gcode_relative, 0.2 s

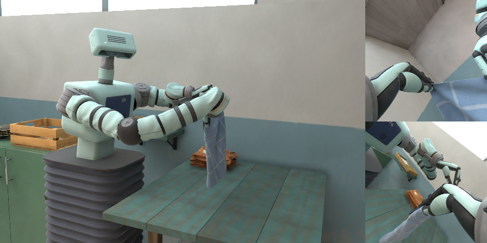R 514 -24 1094, -17 38 -91, -37 83 42, 0, tips 11 32 106, 18 40 105, 4 43 106. L 522 92 1184, 82 6 -58, -57 -5 -82, 0, tips 13 -35 106, 20 -41 105, 3 -40 106. Base. Camera 935 -1215 1324, -39 90 -16, 91 40 3

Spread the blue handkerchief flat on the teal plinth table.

T1 G91 G1 X-0.4 Y-0.1 Z0.2 A0.1 B0.1 C0.0 S0.0
T2 G91 G1 X-0.4 Y0.0 Z0.0
